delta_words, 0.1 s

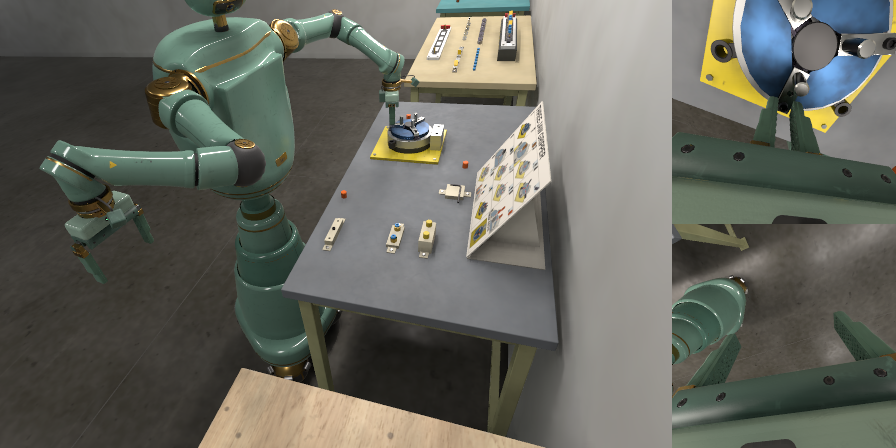R -476 531 602, 0 100 0, -44 0 -90, 110. L 143 702 1456, 0 100 0, -9 0 -100, 16. Base. Camera 805, -6 63 77, 100 10 0

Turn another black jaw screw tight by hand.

R right 0 L up 1 ccw 29 B500500500
